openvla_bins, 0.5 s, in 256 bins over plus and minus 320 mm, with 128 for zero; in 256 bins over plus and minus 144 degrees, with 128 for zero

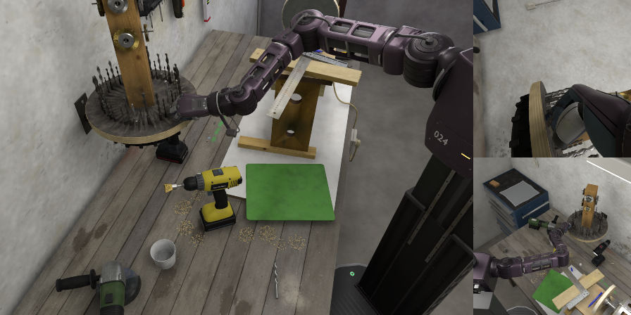R -165 -105 1028, -59 21 78, -80 -8 -59, 0, tips 17 37 67, 14 42 105, 5 36 63, -9 34 56, -19 33 50. Camera 1875, 0 -69 -72

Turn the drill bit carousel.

138 115 140 128 122 122 0 128 128 128 128 127 128 128 128 128 128 128 128 128 128 128
